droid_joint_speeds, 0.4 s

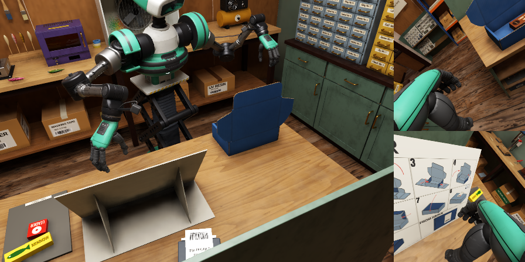R joints 76 67 -54 82 48 -96 79, 552 -522 988, 3 11 -99, 30 -95 -10, 72, tips 15 3 124, 21 91 125, 4 91 125, -12 91 121, -27 93 108. L joints 1 47 44 127 66 -100 -2, 382 423 1001, 0 0 -100, -99 14 0, 68, tips 15 -5 124, 21 -88 126, 4 -88 125, -13 -89 122, -26 -87 110. Torso joints 230. Base. Camera 1284 -713 1584, -66 48 -58, 62 78 -6

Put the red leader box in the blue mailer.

[-0.01, -0.02, 0.00, -0.08, 0.00, 0.05, -0.04, 0.25, 0.000, 0.000, 0.000, 0.000, 0.000, 0.000, 0.000, 0.000, 0.000, 0.000, 0.000, 0.000, 0.000, 0.000, 0.000, 0.02, 0.03, -0.05, 0.02, -0.01, 0.00, 0.05, 0.29, 0.000, 0.000, 0.000, 0.000, 0.000, 0.000, 0.000, 0.000, 0.000, 0.000, 0.000, 0.000, 0.000, 0.000, 0.000, 0.000, 0.039, -0.078, -0.157]
